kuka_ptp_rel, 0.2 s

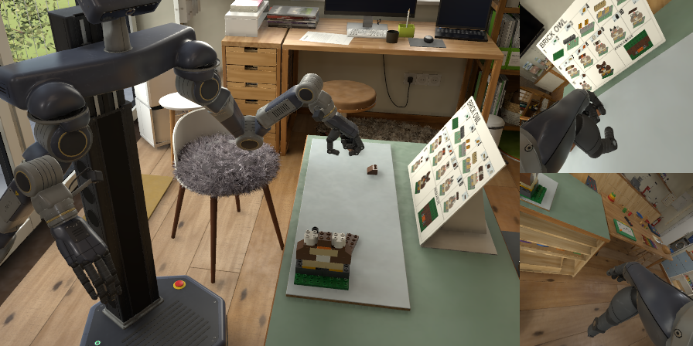R joints 99 47 -62 135 60 -100 11, 335 -329 895, 0 0 -100, 100 1 0, 96, tips 15 -12 123, 21 106 124, 4 106 125, -13 107 122, -28 104 102. L joints 82 44 -50 109 29 -96 20, 414 478 866, 0 0 -100, -82 -57 0, 14, tips 18 -26 107, 17 -67 108, 6 -43 74, -10 -41 65, -22 -39 59. Torso joints 473. Base. Camera 1083 -692 1601, -56 65 -51, 76 65 0

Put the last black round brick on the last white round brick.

R: PTP_REL {A1 -0.26, A2 0.33, A3 0.37, A4 -0.02, A5 0.32, A6 -0.14, A7 0.27}
L: PTP_REL {A1 5.36, A2 0.42, A3 2.45, A4 -5.19, A5 3.41, A6 4.10, A7 -8.41}
SET_torso({t1 -1.4})
